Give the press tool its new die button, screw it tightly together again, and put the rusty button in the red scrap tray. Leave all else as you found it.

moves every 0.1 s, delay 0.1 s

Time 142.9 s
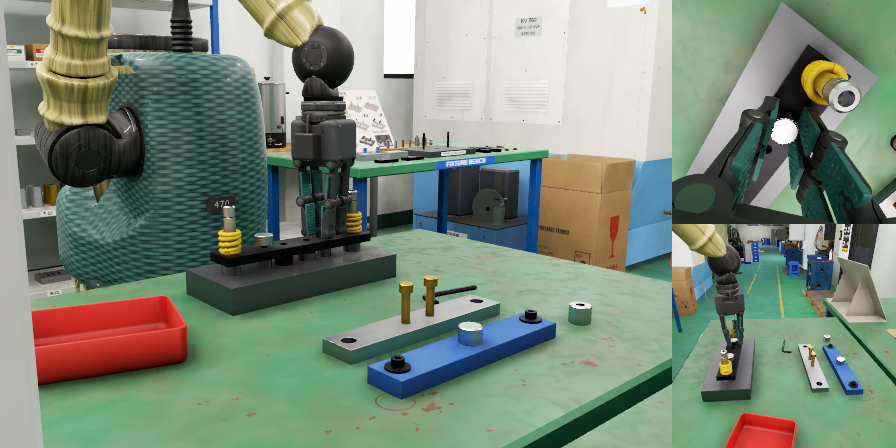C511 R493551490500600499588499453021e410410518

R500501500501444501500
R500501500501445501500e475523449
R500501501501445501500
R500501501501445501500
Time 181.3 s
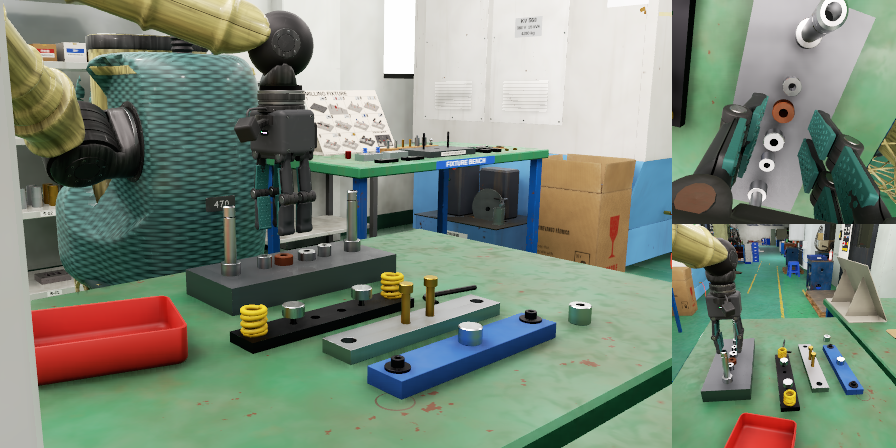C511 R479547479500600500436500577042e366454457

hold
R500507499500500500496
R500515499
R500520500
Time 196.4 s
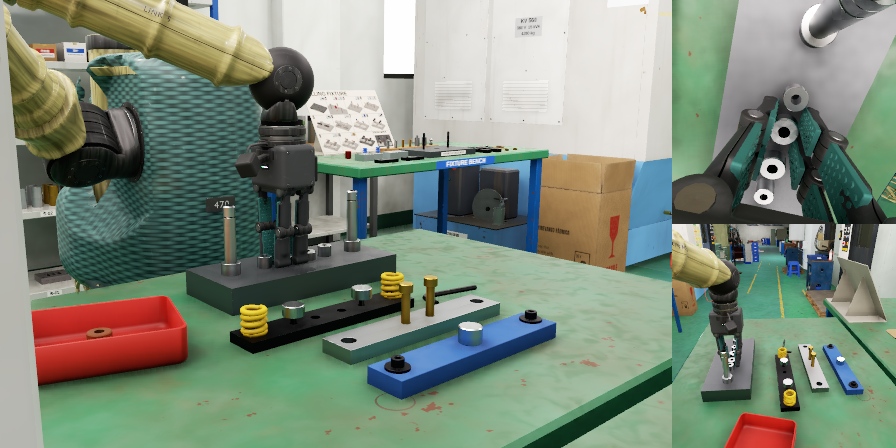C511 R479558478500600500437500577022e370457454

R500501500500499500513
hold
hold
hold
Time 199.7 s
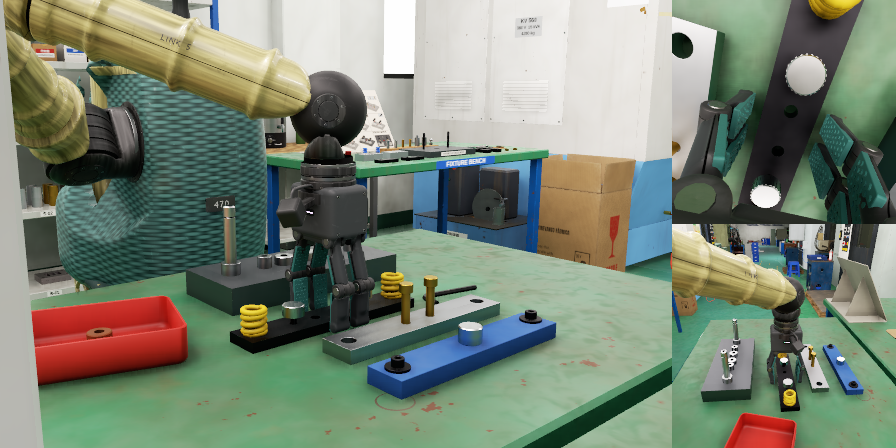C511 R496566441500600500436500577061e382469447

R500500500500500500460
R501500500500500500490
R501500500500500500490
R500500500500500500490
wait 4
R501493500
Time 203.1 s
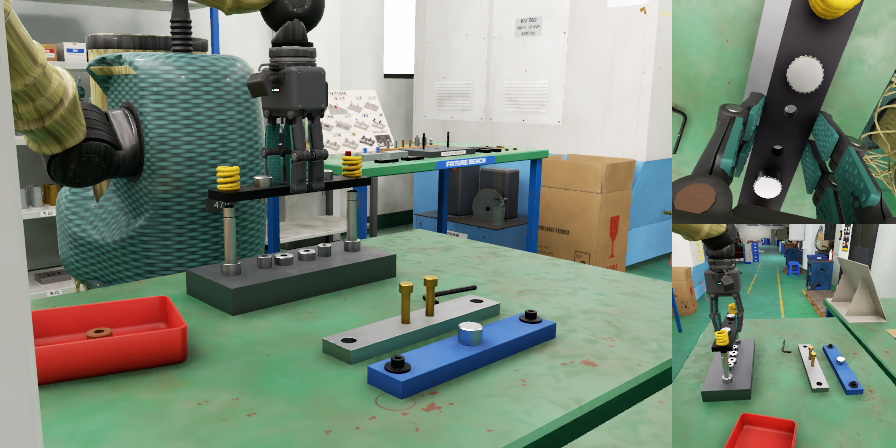C511 R483533482500600500436500577046e368447461

R500502501
R500501501
R500501501
R500501501
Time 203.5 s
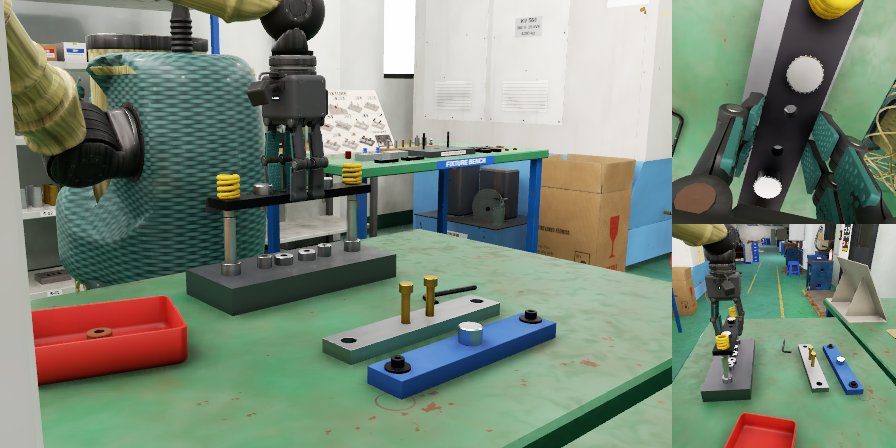C511 R483536482500600500436500577046e368449460

R500500501
hold
hold
R500502501
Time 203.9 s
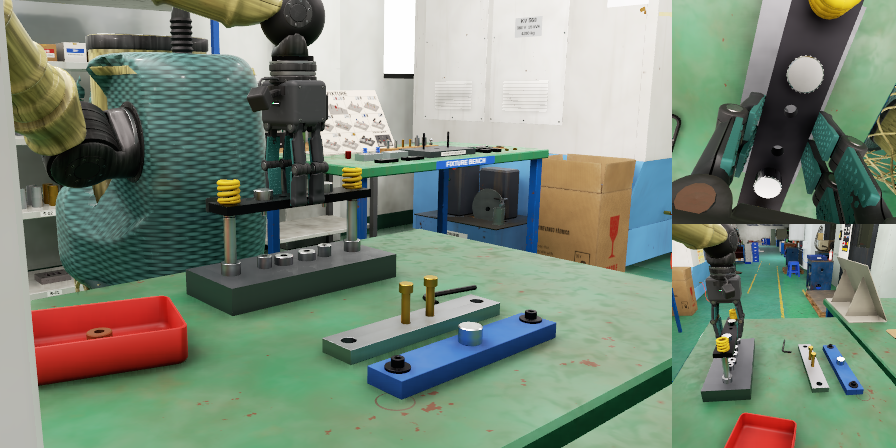C511 R483537482500600500436500577046e369449460

R500510500
R500517500
R500520501e506508494
R500520501500500500500
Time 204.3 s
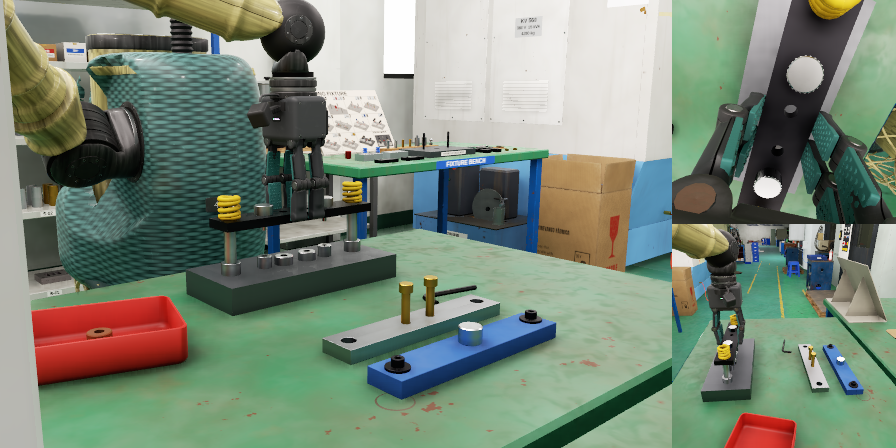C511 R483544482500600500436500577046e370450459

R500517501
R500511501
R500507501
R500505501
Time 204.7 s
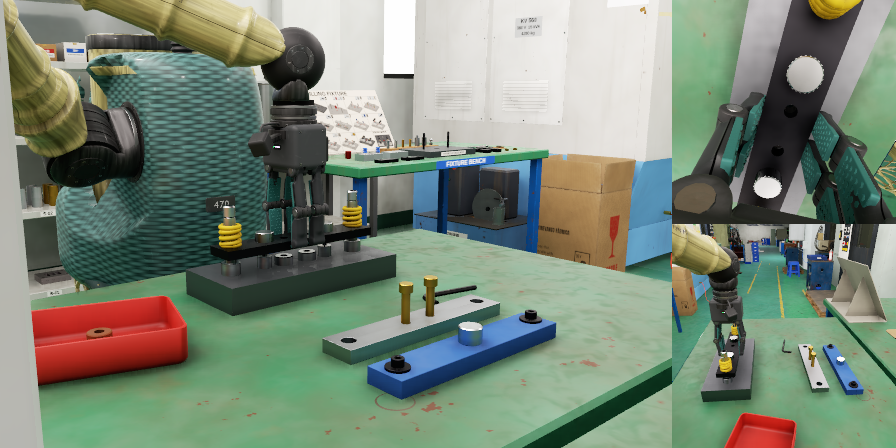C511 R483552482500600500436500577046e373453457

R499504501
hold
hold
R500498500
R500500500500500500514
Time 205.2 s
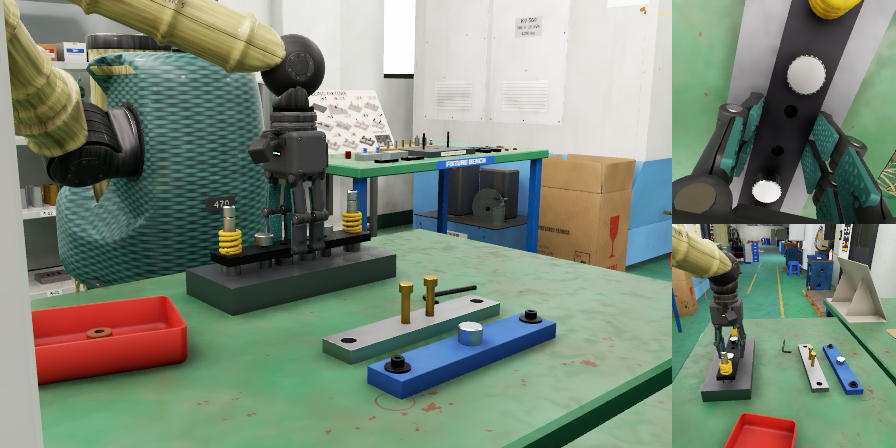C511 R483554482500600500436500577046e373454456

R500499500
hold
hold
R500498501
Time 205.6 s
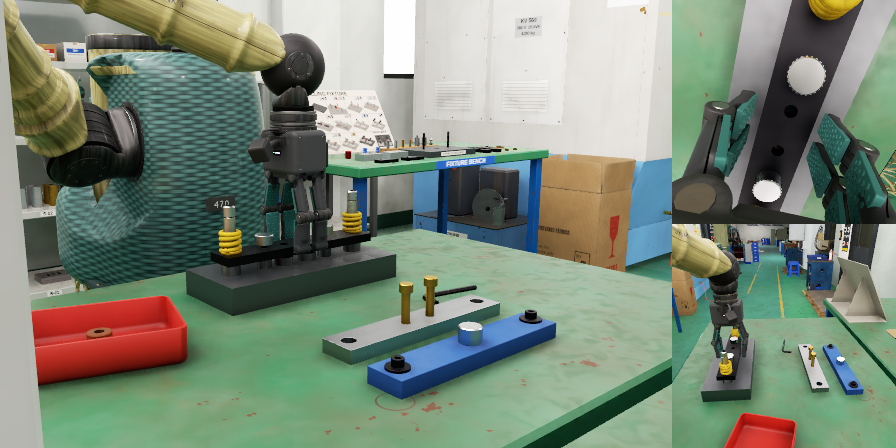C511 R483553482500600500436500577060e373454456

R500490501e497499501
R501479501500498500474e494497502
R502469502500487500500e493497503
R504465503500474500500e494500501
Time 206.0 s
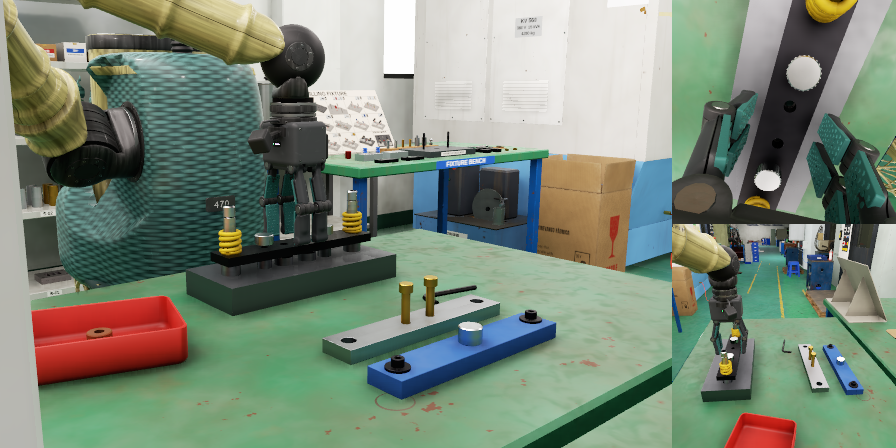C511 R483549482500600500435500576060e372453457

R506472505500461501500e499507495
R507481505500453501500e503513490
R508487505500449500500e505515489
R508488506500448500500e506515490
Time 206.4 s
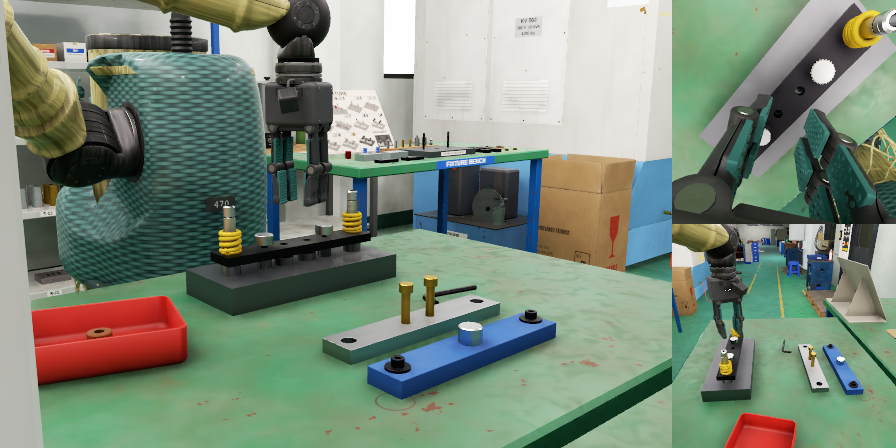C511 R485537484500600500406500533034e371455455

R507489507500449500500e508516490
R507490507500449501500e509516490
R507490506500449501500e510515491
R508491506500449500500e509515491
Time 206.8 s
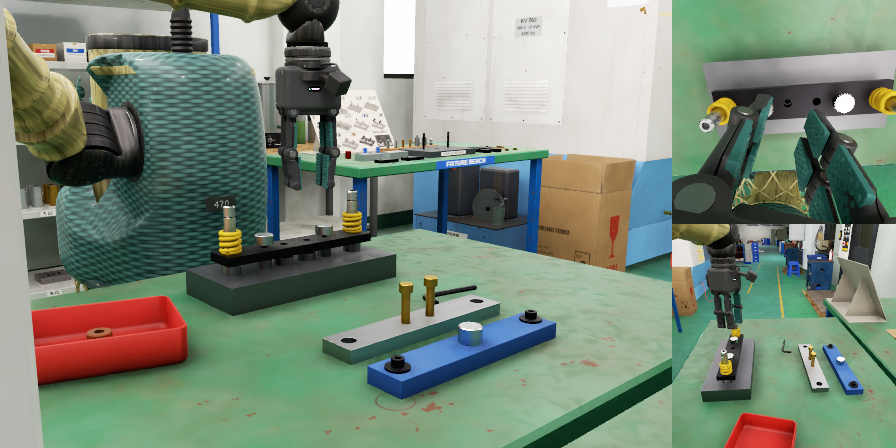C511 R488532486500600500409500458034e374462451

R508492506500449500500e510515491
R507495506500449500500e511515492
R507504506500452501500e512518491
R506514505500458501500e511520490
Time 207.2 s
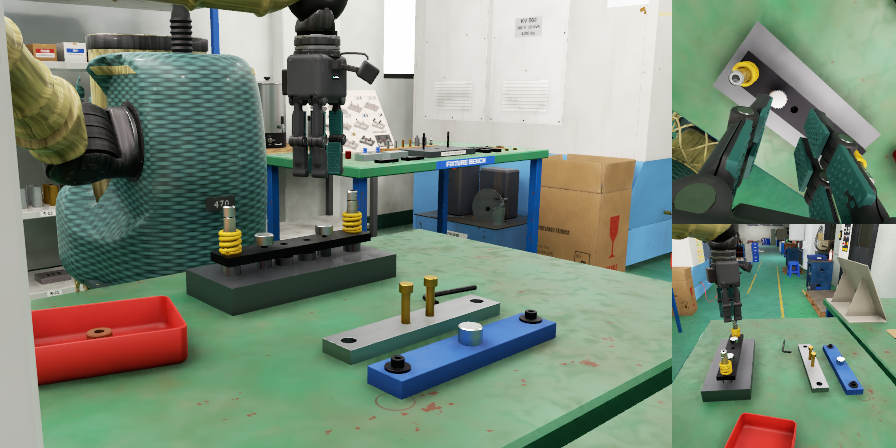C511 R492528489500600499464500407034e378468448

R504520503501474500500
R501520501501490500500
R500512501
hold
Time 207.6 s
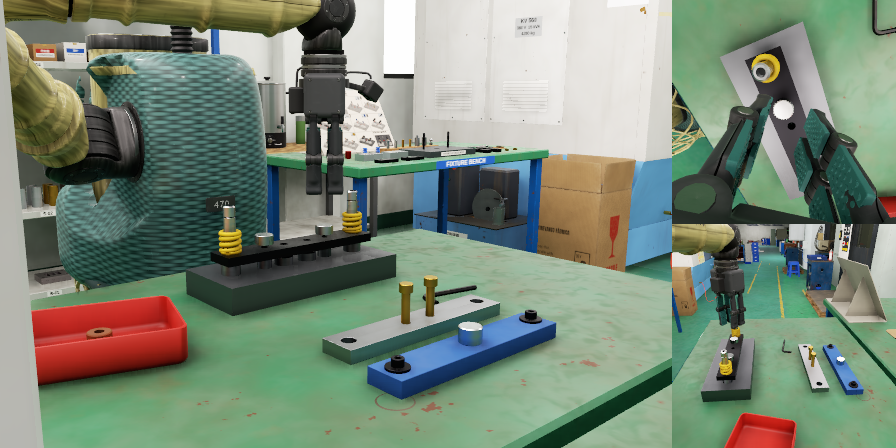C511 R493536490500600500504500400034e382475444

R500500501
hold
hold
hold
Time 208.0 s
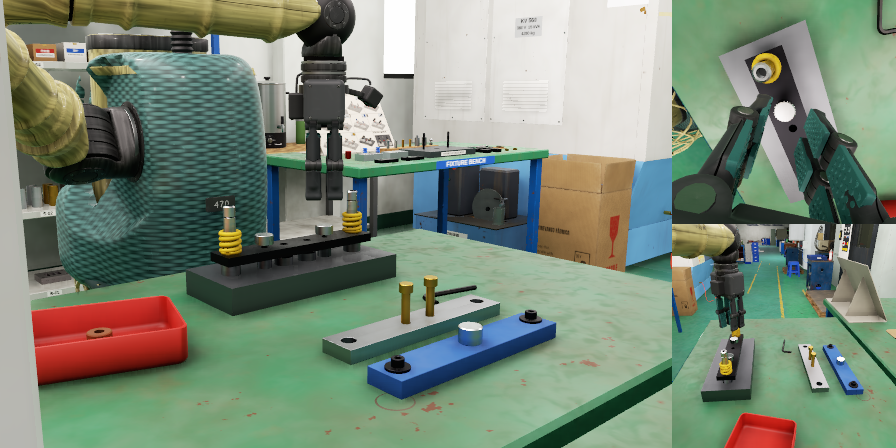C511 R493537490500600500504500400034e382475444

R501508500499500500495
R501517500
R501522500e502511495
R500522500e502514494
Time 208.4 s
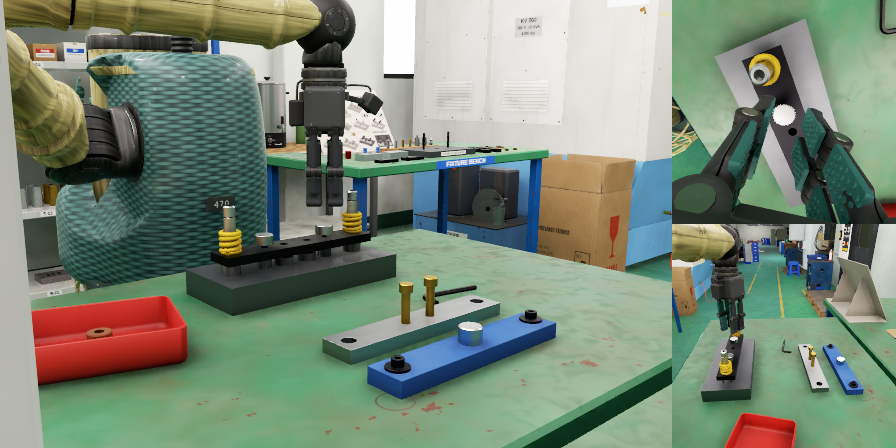C511 R493540490500600499504499400029e383476444

R500519500e501509496
R500514501e499505497
R500507501
R500502500
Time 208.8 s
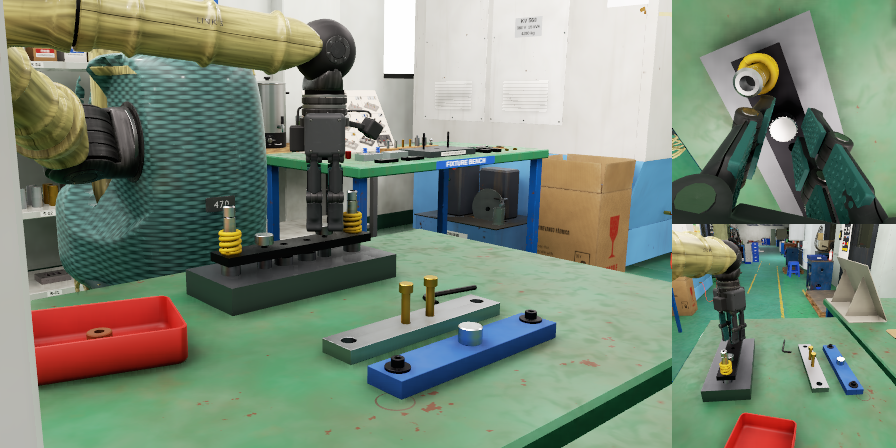C511 R493548490500600500504500400029e384480442

hold
R500499500500500500471
hold
hold
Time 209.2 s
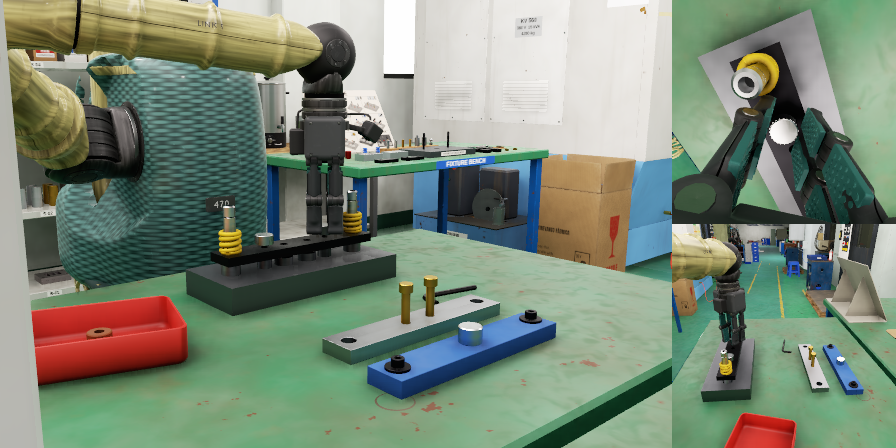C511 R493549490500600499504499400023e384481442

hold
hold
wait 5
R501500499500522500500
R501500499500544499500e498487505
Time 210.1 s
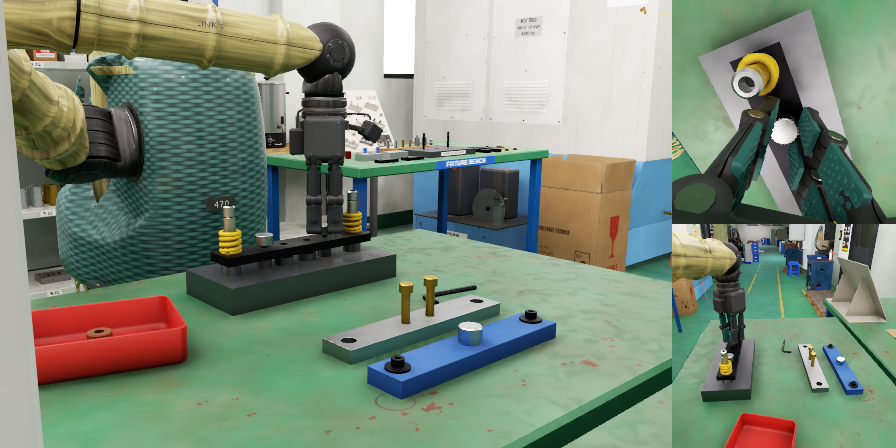C511 R493549490500600500504500400021e384481442

R501500500500552499500
R500500500500552500500e499483508
R500500500500553500500
R501500500500553499500e499482509
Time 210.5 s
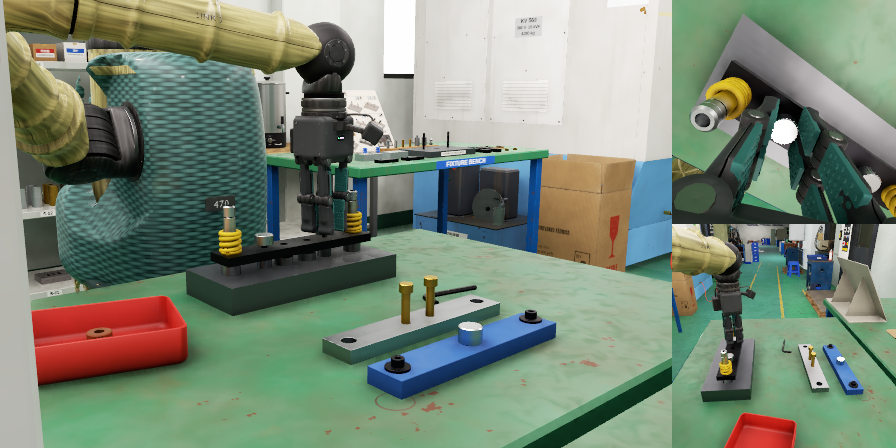C511 R493549490500600500439500421021e383474445

R501500500500553500500
R501500500500554500500e500480510
R501500500499555500500e500479511
R501500500499555500500e501479512
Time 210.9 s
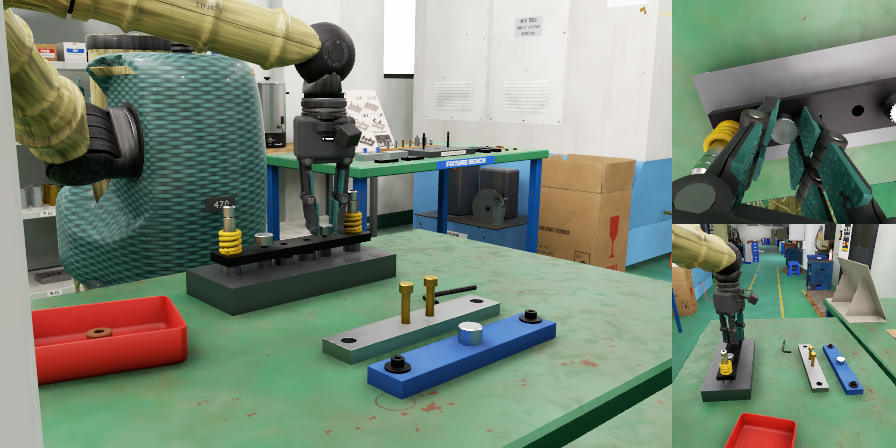C511 R493549490500600500401500489021e383466449

R501500500499555500500
R501500500499555499500e502475516
R501500500499555499500
R501500500500555500500e504475518
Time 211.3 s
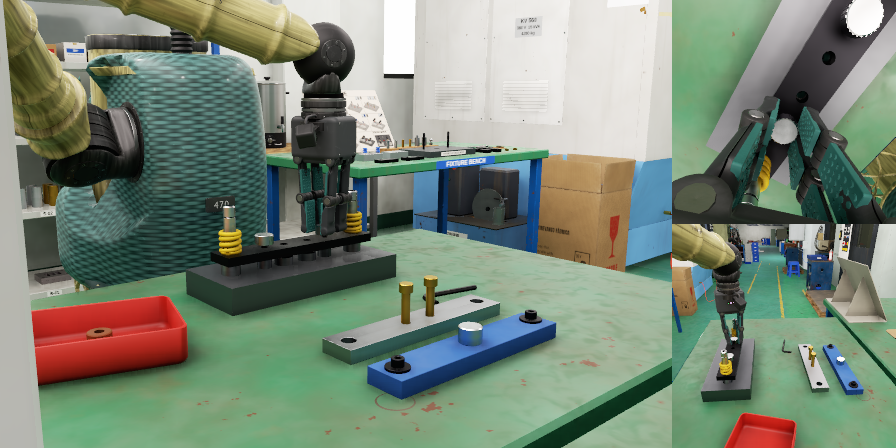C511 R493549490500600500425500566021e384456455

R501500500500555500500
R501500500499555500500e506473521
R501500500499555500500
R501500500500555500500e507472526
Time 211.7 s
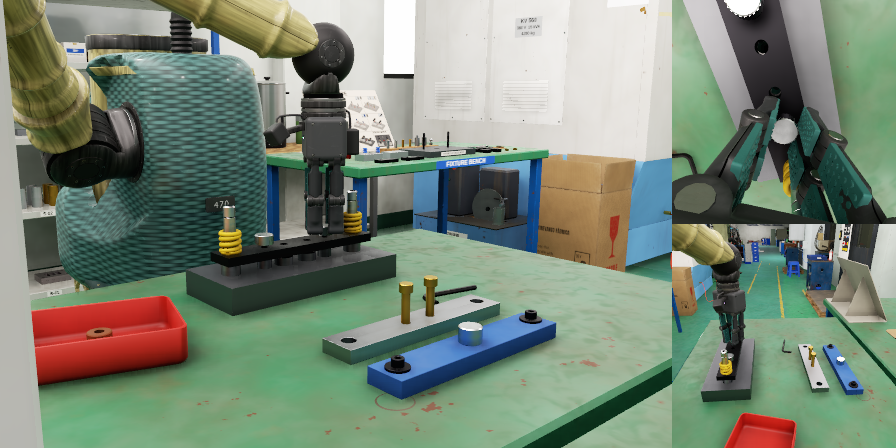C511 R493549490500600500497500600021e386445463

R501500500500555499500
R501500500499554499500e510471531
R501500500499554500500
R501500500500555500500e514471535
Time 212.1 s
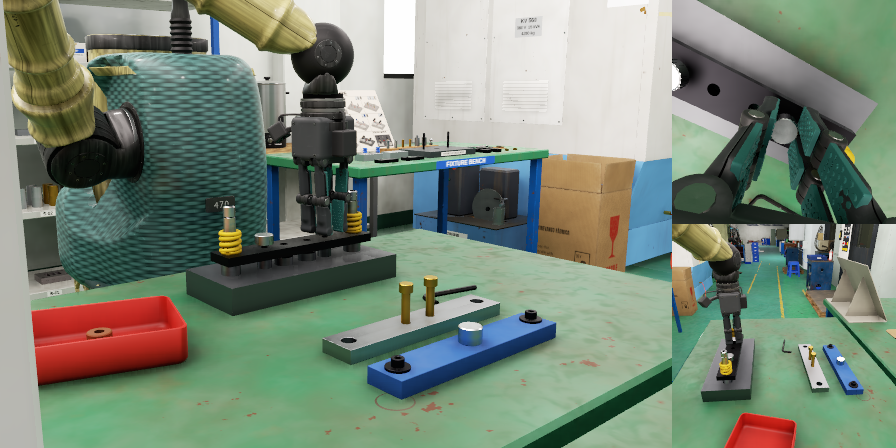C511 R493549490500600500571500571021e389433475

R501500500500555500500
R501500500500555500500e518473541
R501500500499555500500e519475543
R501500500499554500500
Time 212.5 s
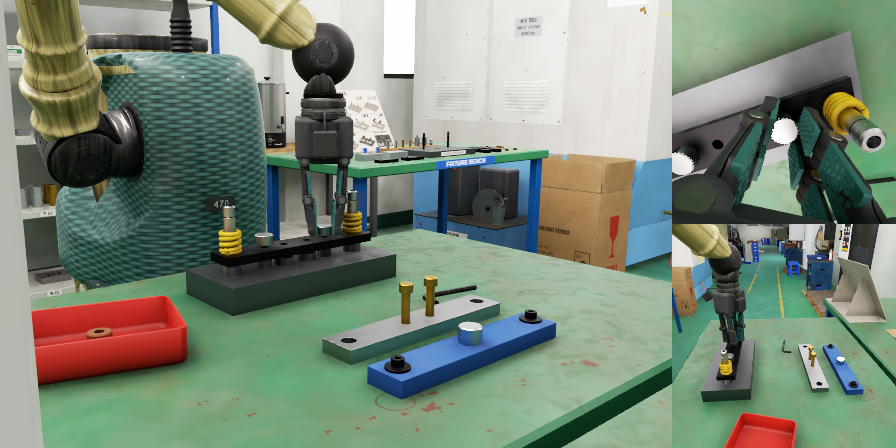C511 R493550490500600501600500496021e396421491

R501500500499539499500
R501499500499517500500
hold
hold
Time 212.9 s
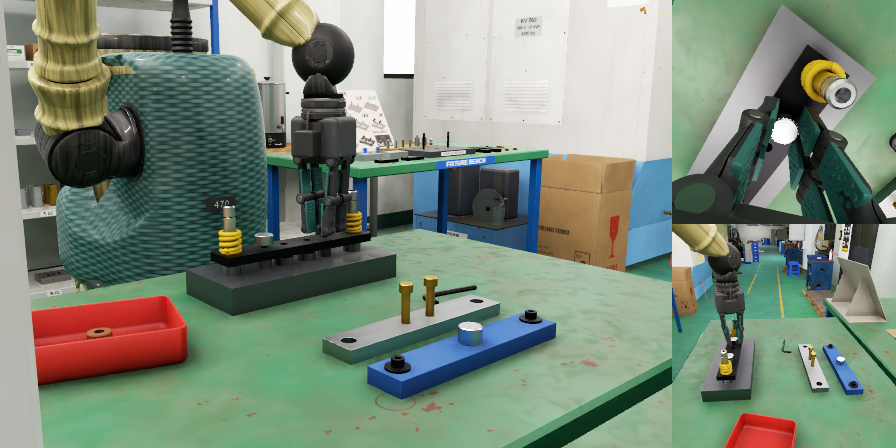C511 R493550490500600500583500444021e403414505

R500499500500498500510
R500499500500493500507e494503491
R500499501500474500500
R500500501500455500500e482518463
